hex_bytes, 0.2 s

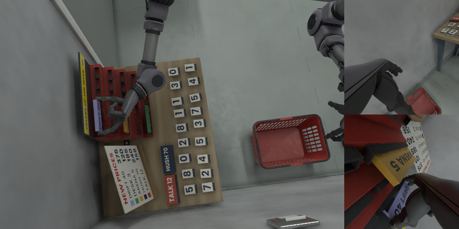R -255 907 215, -97 -20 -10, 9 10 -99, 96, tips 14 2 125, 28 127 113, 5 122 122, -11 33 67, -26 32 63. L 549 915 185, -6 98 18, 3 -18 98, 96, tips 15 12 123, 26 -105 124, 5 -106 125, -16 -106 122, -40 -102 103. Base. Camera 1101, 0 98 22, 100 0 0

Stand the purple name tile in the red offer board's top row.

83D8017F17FF80A83F08F80C7FB8027FF80C7F380082D7F4800800800800800800800800800800800800000800800800800800800800800800800800800800800800800800800
